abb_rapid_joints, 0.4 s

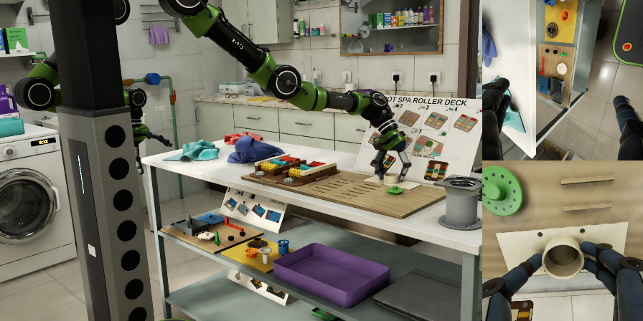R joints 21 41 37 -41 -67 -98, 644 -503 39, 0 0 -100, -1 100 0, 46, tips 0 -32 146, 12 30 147, -12 31 147. L joints 0 -54 141 0 -95 0, 200 219 97, 53 0 -85, -85 0 -53, 126, tips 0 75 145, 12 -74 147, -12 -74 147. Torso joints 709. Base. Camera -756 -1405 509, 63 74 -24, 75 -66 -7
T_ROB_R: MoveAbsJ [20.5,40.8,37.2,-40.6,-67.3,-98.5], vmax, fine, tool0;
T_ROB_R: g_MoveTo 45.7;
T_ROB_R: Set_thumb [0.0,-32.3,145.9];
T_ROB_R: Set_index [11.5,30.5,147.2];
T_ROB_R: Set_middle [-11.5,30.6,146.9];
T_ROB_L: MoveAbsJ [-0.4,-53.8,140.9,0.1,-94.9,0.2], vmax, fine, tool0;
T_ROB_L: g_MoveTo 126.1;
T_ROB_L: Set_thumb [0.0,75.2,145.4];
T_ROB_L: Set_index [11.5,-74.1,146.5];
T_ROB_L: Set_middle [-11.5,-74.1,146.5];
Set_torso [708.7];
Set_base [0.0,0.0,0.0];

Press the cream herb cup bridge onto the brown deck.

T_ROB_R: MoveAbsJ [20.6,40.0,40.0,-40.1,-68.7,-99.9], vmax, fine, tool0;
T_ROB_R: g_MoveTo 26.7;
T_ROB_R: Set_thumb [0.0,-2.3,134.6];
T_ROB_R: Set_index [11.5,7.5,140.3];
T_ROB_R: Set_middle [-11.5,8.2,140.1];
T_ROB_L: MoveAbsJ [-0.3,-53.8,140.9,0.1,-94.9,0.2], vmax, fine, tool0;
Set_base [0.1,0.0,0.0];
